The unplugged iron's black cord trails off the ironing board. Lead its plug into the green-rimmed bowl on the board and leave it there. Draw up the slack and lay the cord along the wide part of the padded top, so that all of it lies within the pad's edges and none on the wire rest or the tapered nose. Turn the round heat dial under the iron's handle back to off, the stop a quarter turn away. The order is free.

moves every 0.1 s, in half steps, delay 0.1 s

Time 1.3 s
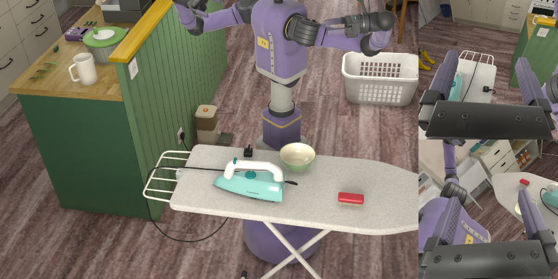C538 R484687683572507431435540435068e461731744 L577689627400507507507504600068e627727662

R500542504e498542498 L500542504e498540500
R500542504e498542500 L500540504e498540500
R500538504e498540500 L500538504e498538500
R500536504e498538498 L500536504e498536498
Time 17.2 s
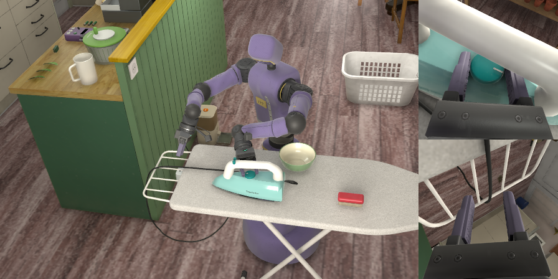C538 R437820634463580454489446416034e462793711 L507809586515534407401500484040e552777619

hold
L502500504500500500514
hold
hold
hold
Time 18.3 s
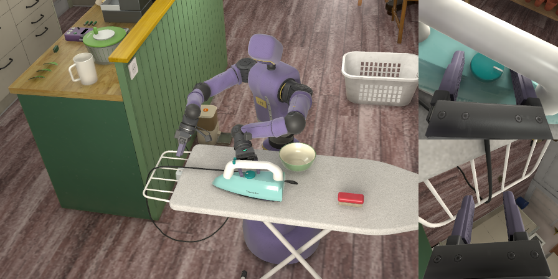C538 R437820634463580454489446416034e462793711 L507809587515534407401500484054e552777619

L498476550504510500500e492466511
L499472556509514500500e501460511
L501472553513516500500e508460512
L503478538512514501500e511472508
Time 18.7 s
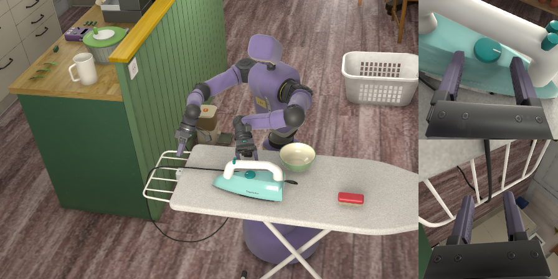C538 R436820634463580454489446416034e462793711 L506805596508538408400500491054e552769621

L503486525507510501500e508488503
L502492513504504500500
hold
hold
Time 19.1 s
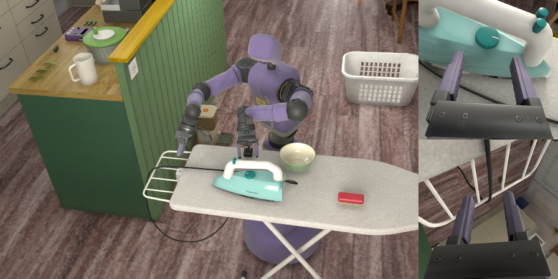C538 R437820634463580454489446416034e462793711 L506802602501544410400500499054e555765622

L502498504
R502498504501500502495 L503498505500502500495
R499502503 L506494513506508499500
R497506499 L511488523513516496500
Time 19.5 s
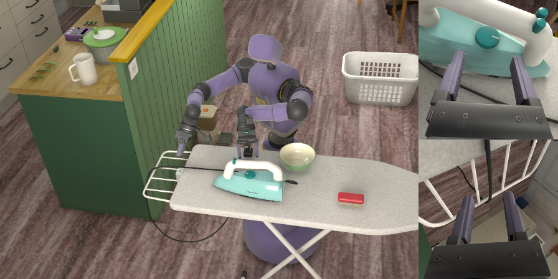C538 R436820634462580454489447416029e462793711 L506801602500545411400500500053e557764622

R494512496497500499497 L519482540523526493495
R489520492 L523476551531536491500
R486526489500500500500 L525476557533542490500
R485526487 L529476555532544489500
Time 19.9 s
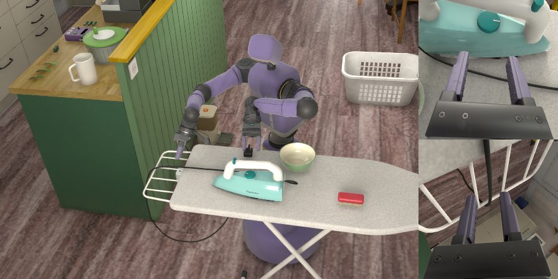C538 R434823632462580453489446417026e463794709 L510798610486559420402503519044e566763622

R488524490 L531476554527546487500
R492520493 L532478556522548487500
R490516494 L532480556518550487500
R493514495 L533480553515550486500
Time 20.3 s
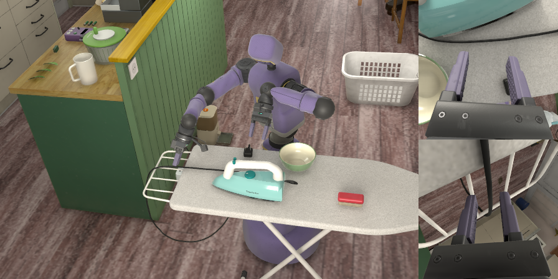C538 R431829629462580454489447416026e466796705 L517793621468575442415504553044e581765623

R496512497 L533480550514552487500
R497508499498500501495 L534480552514552489500
L534482552514552487500
L534482552512552488500
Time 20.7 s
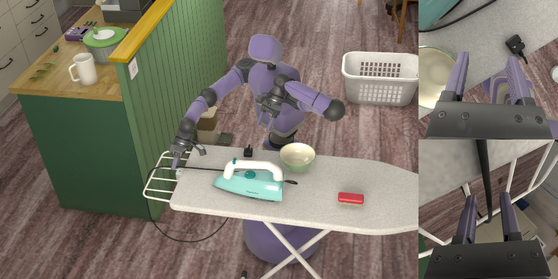C538 R430832627462580454489446416026e469796702 L524789632457584466442504581044e590770625

R502500504500500500495 L534480552514552487500
R503498505 L536480551514550487500
R504496507500500500495 L530484543511542490500
L522488532508530494500
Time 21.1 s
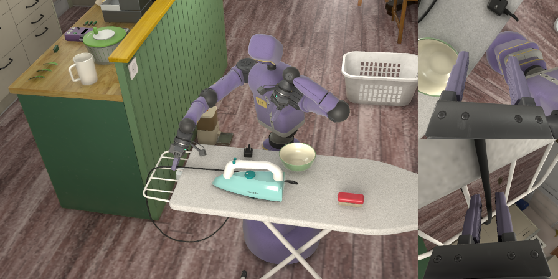C538 R430832627462580454489446416016e469796701 L532785643457590490478500598044e594772626

R501498506500500500497 L512492516505516496500
L504498507
R503498505500500500497
hold
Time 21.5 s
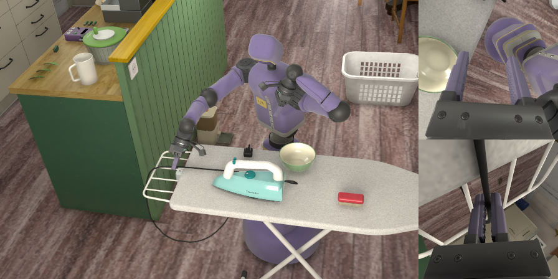C538 R429832627462580454489447416006e469796701 L535783647459591500492497600044e594772626

hold
hold
hold
R504498507498500501504
hold
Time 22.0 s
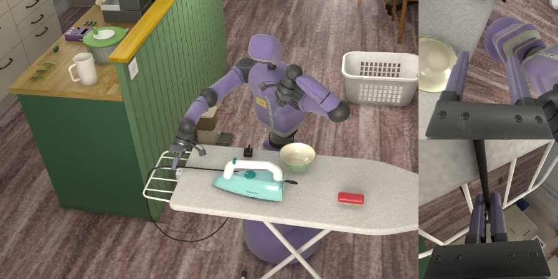C538 R429832627462580454489447416004e469796701 L535784647459591500492497600044e594772626

R504498507500500500500
hold
hold
hold
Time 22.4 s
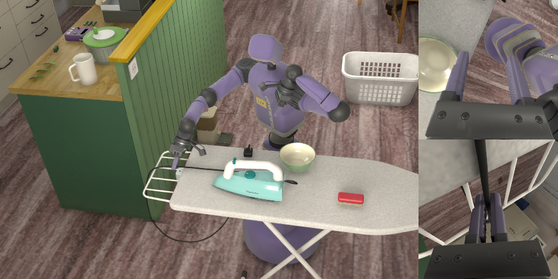C538 R430832627462580454489446416005e469796702 L535784647459591500492497600044e594772626

hold
R507486510502502499500
R511472517503504496500
R518454531504508494500
R526442545506512490500
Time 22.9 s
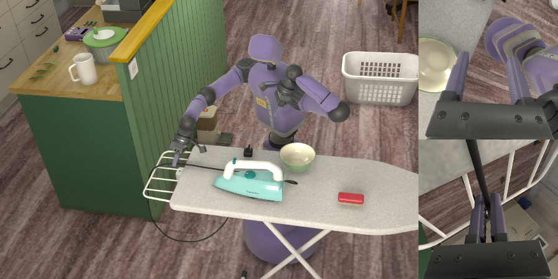C538 R431828629463581456486448416005e468795703 L535784647459591500492497600044e594772626

R534448570506522484500
R542464591505530478500
R543482602504534476500e472512561
R542494604503536474500e478520560
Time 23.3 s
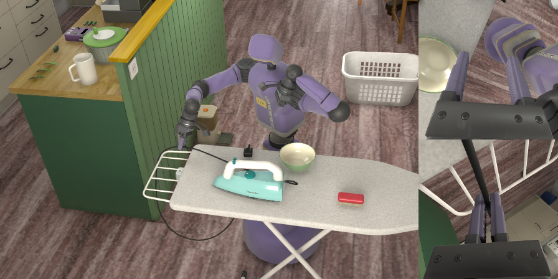C538 R439818645466587465465453419005e460792714 L535784647459591500492497600044e594772626

R545494602502536472500
R549486596502534472500e485502561
R560466573498522474500e488474548
R572446547495508476500e491450536
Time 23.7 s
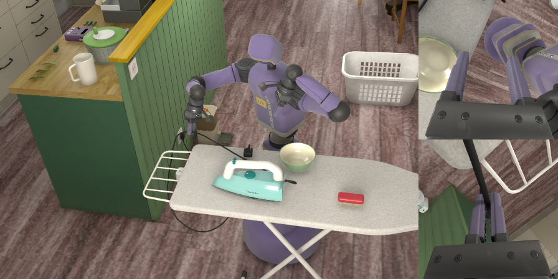C538 R449815666475593472438463431005e456795729 L535784647459591500492497600044e594773626

R577432525491498478500e496446515
R578422509489492478500e501448502
R579418502489488481500e505446491
R577418498489488481500
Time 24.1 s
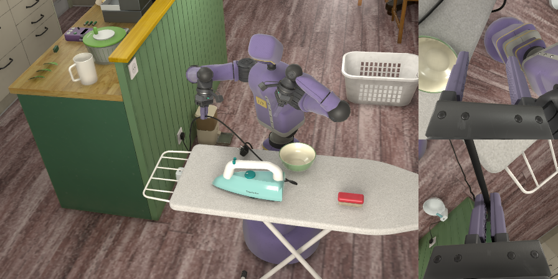C538 R465800670490593465434468432005e455783734 L535783647459591500492497600044e594772626

R574416493486486485500
R570414484482484491500
R560412468479484497500
R552412457475482503500
